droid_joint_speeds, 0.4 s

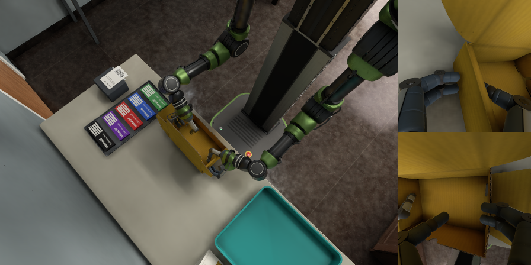R joints 6 -4 100 58 -92 83, 475 -122 869, 18 30 -94, 6 -95 -29, 51, tips 0 -34 131, 12 34 132, -12 33 132. L joints 1 -6 84 75 -74 37, 511 61 826, 59 -46 -66, -33 -89 32, 20, tips 0 21 129, 12 -16 129, -12 -16 130. Torso joints 694. Base. Camera 712 186 1943, -24 -23 -94, -72 69 2

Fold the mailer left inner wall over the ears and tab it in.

[0.01, 0.00, 0.00, 0.01, 0.00, 0.00, 0.58, 0.000, 0.000, 0.000, 0.000, -0.001, 0.003, 0.000, 0.000, 0.000, -0.24, -0.23, 0.63, -0.53, 0.30, 0.74, 0.79, 0.000, -0.005, 0.003, 0.000, 0.001, 0.004, 0.000, 0.000, 0.000, 0.001, 0.000, 0.000, 0.000]
